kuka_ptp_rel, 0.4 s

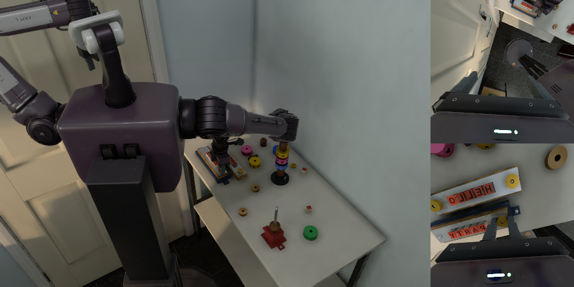R joints 38 52 -73 98 -66 -32 15, 368 -235 49, -1 1 -100, -95 -32 0, 24. L joints -9 146 58 122 -76 65 122, 323 139 585, 0 0 -100, -70 -71 0, 110. Torso joints 903. Base. Camera -707 -280 1227, 72 4 -69, 1 -100 -5

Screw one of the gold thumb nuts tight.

R: PTP_REL {A1 -5.72, A2 -0.90, A3 7.55, A4 -0.26, A5 -1.75, A6 -2.66, A7 40.89}
R: GRIP(0.0)
